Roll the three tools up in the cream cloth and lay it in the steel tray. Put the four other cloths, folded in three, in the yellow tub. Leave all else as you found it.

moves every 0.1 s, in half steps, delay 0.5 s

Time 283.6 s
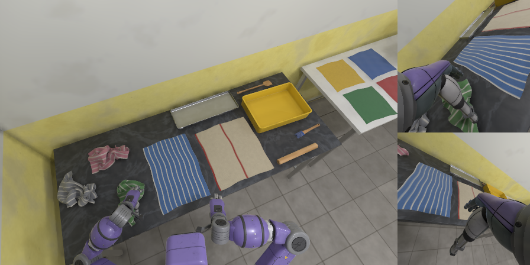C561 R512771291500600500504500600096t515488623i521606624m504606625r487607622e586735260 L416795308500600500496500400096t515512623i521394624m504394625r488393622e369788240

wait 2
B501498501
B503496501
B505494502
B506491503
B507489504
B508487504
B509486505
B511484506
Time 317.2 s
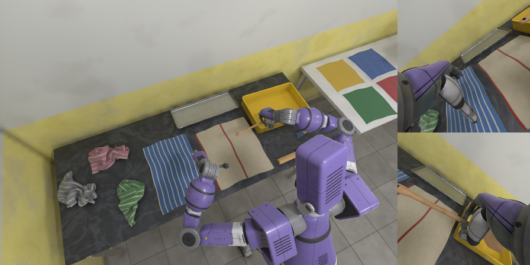C561 R586762407500600500461500592000t517535606i519555608m506545563r489543556e669733379 L500766347500600500538500407096t515512623i521394624m504394625r488393622e487757265

R473562450500504500500
R474564453500504500500
R476566455500506500500
R478570456500506500500
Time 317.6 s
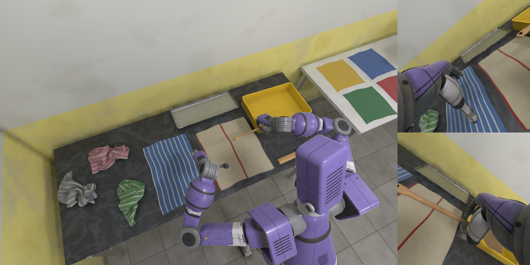C561 R581771399500600500464500593000t517535606i519555608m506545563r489543556e665736380 L500765347500600500538500408096t515512623i521394624m504394625r488393622e487757265

R480572461500504500500t501504499
R481574464500504500500
R485576465
R486578467
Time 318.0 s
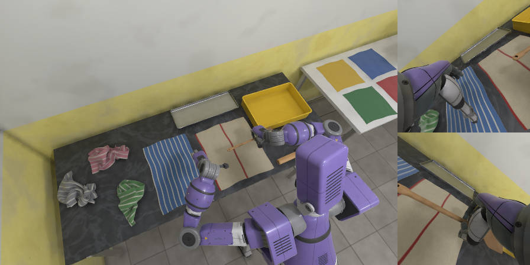C561 R575785389500600500467500594000t517535606i519555608m506545563r489543556e658743381 L500765347500600500538500408096t515512623i521394624m504394625r488393622e487757265

R487580472
R487580476
R490572480
R495564485
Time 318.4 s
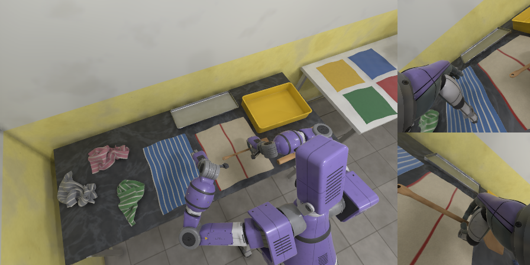C561 R571801381500600500470500595001t517534607i519555608m506545563r489543556e651752380 L500765347500600500538500408096t515512623i521394624m504394625r488393622e487757265

R495550490
R496534492
R499520496
hold
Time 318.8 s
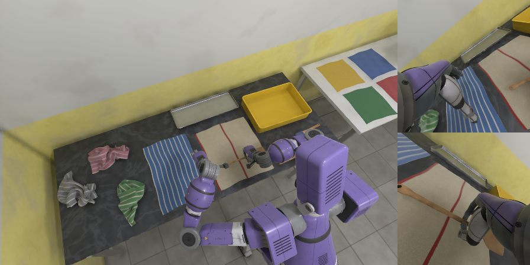C561 R569818375500600500470500595001t517534607i519555608m506545563r489543556e647762377 L500765347500600500538500408096t515512623i521394624m504394625r488393622e487757265

hold
hold
hold
hold
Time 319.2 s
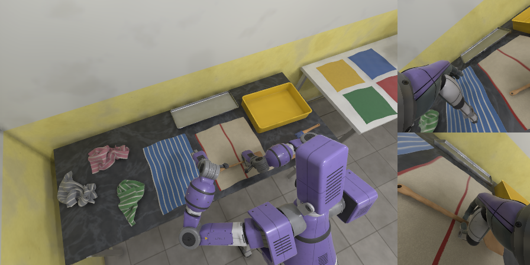C561 R568826374500600500470500595001t517534607i519555608m506545563r489543556e646766375 L500765347500600500538500407096t515512623i521394624m504394625r488393622e487757265

R500504500
R500508500
R500510500500502500500
R500512500
R500512500
R501512498
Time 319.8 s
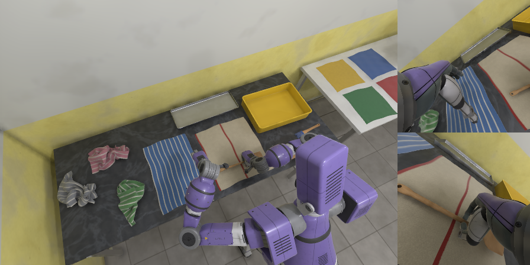C561 R568826374500600500470500595001t517534607i519555608m506545563r489543556e646766375 L500765347500600500538500408096t515512623i521394624m504394625r488393622e487757265

hold
hold
hold
Rt500503499i501496498
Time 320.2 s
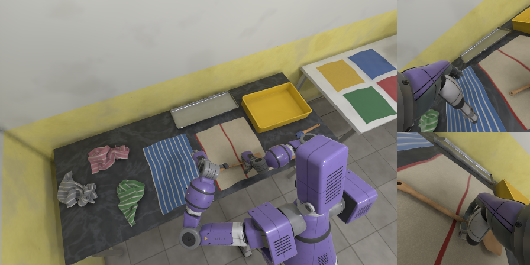C561 R568829374500600500471500596001t517534607i519555608m506545563r489543556e646767375 L500765347500600500538500408096t515512623i521394624m504394625r488393622e487757265

Rt500501500i500499500
Rt500499500i500501500
Rt500498500i500502500
Rt500497500i500502499
Rt500497500i499503500m500500501
Rt500493500i499510500m500499505r500498504
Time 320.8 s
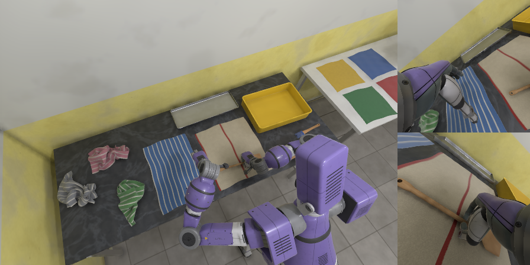C561 R568830373500600500471500596001t517534607i519555608m506545563r489543556e646768375 L500765347500600500538500408096t515512623i521394624m504394625r488393622e487757265

Rt500492501i499511500m500500506r500499505
Rt500495500i499509500m500500506r500499505
Rm500500506r500499505
Rt500501499m500499505r501499505
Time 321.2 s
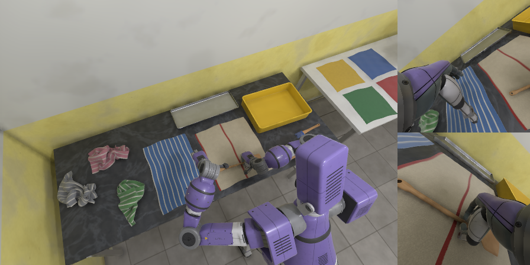C561 R568830373500600500471500596005t517531607i519557607m506545563r489543556e646768375 L500765347500600500538500408096t515512623i521394624m504394625r488393622e487757265

Rr501499504
hold
hold
R501482503t499497500i499503500
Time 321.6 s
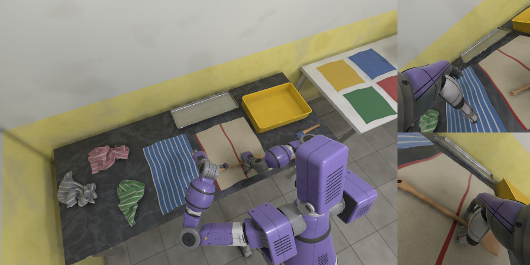C561 R568830373500600500471500596018t517524607i517569608m506544570r489542561e646768375 L500765347500600500538500408096t515512623i521394624m504394625r488393622e487757265

R505462504
R514442509i500502500
R528432516498498499500
R552442527
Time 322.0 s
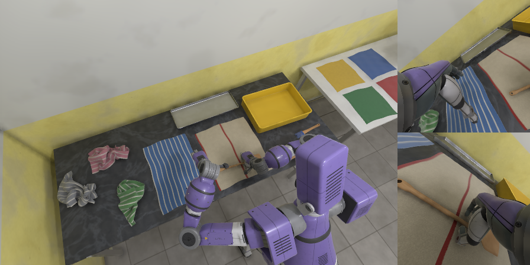C561 R568830373500600500471500596017t517525606i517570608m506543574r490540566e646768375 L500765347500600500538500408096t515512623i521394624m504394625r488393622e487757265

R573456539500498500500
R584470545500496500500
R588478546
R590482545500498500500
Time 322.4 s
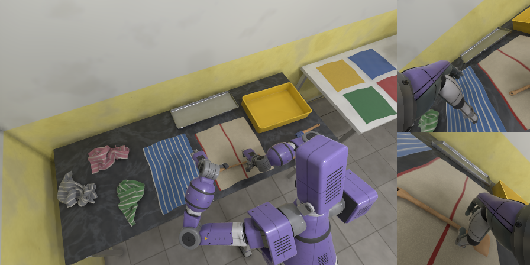C561 R571819375500600500470500595021t516522607i517572608m506543574r490540566e650762377 L499765347500600500538500407096t515512623i521394624m504394625r488393622e487757265

R590486545500498500500
R592490546
R592492546500498500500
R590494545501496498500
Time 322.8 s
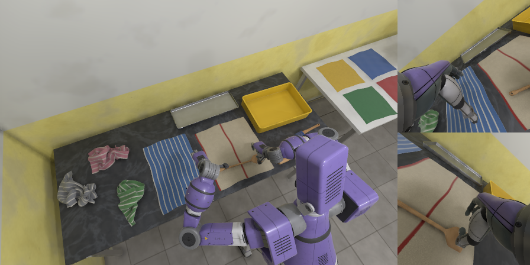C561 R588811384500600500468500595021t516522607i517572608m506543574r490540566e670754377 L500765347500600500538500407096t515512623i521394624m504394625r488393622e487757265

R590496545
R590500545500496500500
R590502545
R592504546500496500500
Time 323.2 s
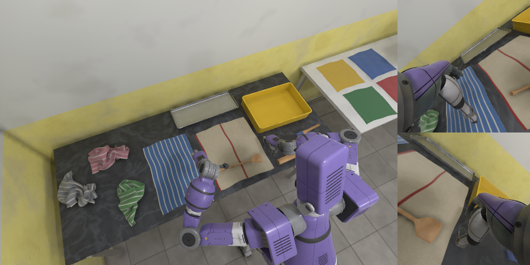C561 R608809393499600500467500594021t516522607i517572608m506543574r490540566e691749369 L500765347500600500538500407096t515512623i521394624m504394625r488393622e487757265

R591504543500496500500
R593506544500496500500
R593506544500496500500
R593508544500496500500
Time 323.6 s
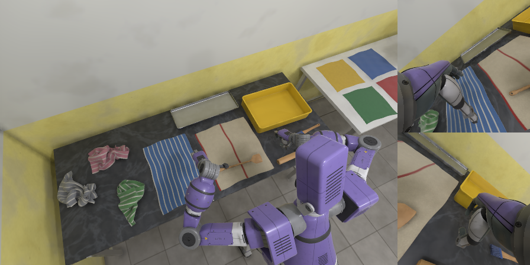C561 R627808403500600500464500593021t516522607i517572608m506543574r490540566e707745357 L500765347500600500538500407096t515512623i521394624m504394625r488393622e487757265

R589510542500496500500
R592514546500496500500
R590516545500496500500
R591520543500494500500
